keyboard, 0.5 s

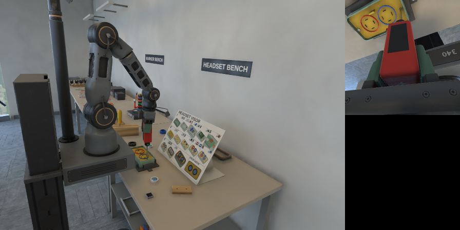R -120 382 993, -11 99 -3, 32 0 -95, 42. Base. Camera 610, 1 29 96, 100 -5 0

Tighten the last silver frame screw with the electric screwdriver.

> r10 x10
